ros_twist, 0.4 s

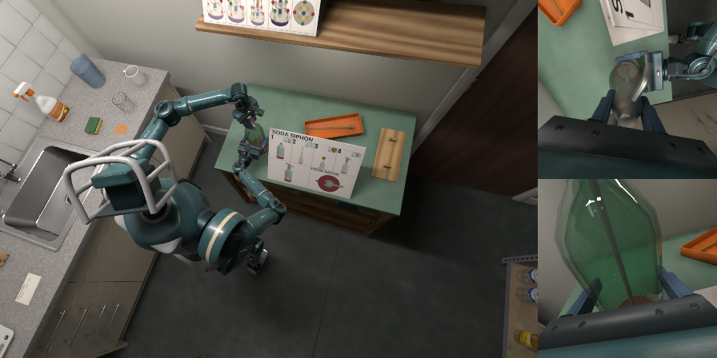R 561 22 97, 98 11 -17, 11 -99 -1, 94. L 547 21 261, 0 0 -100, -96 29 0, 43. Base. Camera 64 -503 1331, 24 27 -93, 47 -87 -13

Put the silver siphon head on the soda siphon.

right_twist: {linear: {x: 0.000, y: 0.000, z: 0.000}, angular: {x: 0.00, y: 0.00, z: 0.00}}
right_gripper: {position: 0.080}
left_twist: {linear: {x: 0.002, y: 0.002, z: -0.003}, angular: {x: 0.00, y: -0.01, z: -1.56}}
left_gripper: {position: 0.032}
cmd_vel: {linear: {x: 0.000, y: 0.000}, angular: {z: 0.000}}
